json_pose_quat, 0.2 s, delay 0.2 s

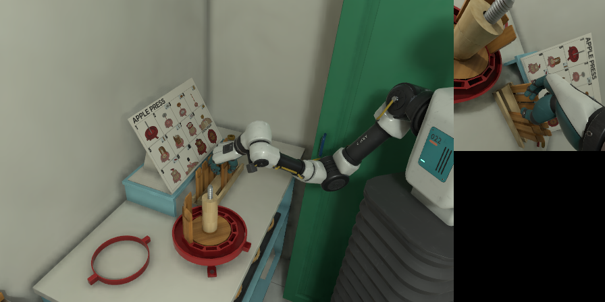R 478 -433 1027, -14 -38 -91, 95 -31 -1, 26, tips 15 27 124, 23 67 125, 6 67 125, -10 40 66, -22 39 60. Base. Camera 756 479 1727, -25 -80 -55, -96 28 3
{"arm": {"position": [0.478, -0.433, 1.027], "rotation": [0.118, 0.791, 0.575, -0.171], "gripper": 0.026, "thumb": [0.015, 0.027, 0.124], "index": [0.023, 0.067, 0.125], "middle": [0.006, 0.067, 0.125], "ring": [-0.010, 0.040, 0.066], "little": [-0.022, 0.039, 0.060]}, "base": [0.000, 0.000, 0.000]}

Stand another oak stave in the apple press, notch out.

{"arm": {"position": [0.449, -0.522, 1.014], "rotation": [0.108, 0.864, 0.436, -0.226], "ring": [-0.010, 0.040, 0.065], "little": [-0.021, 0.039, 0.059]}}
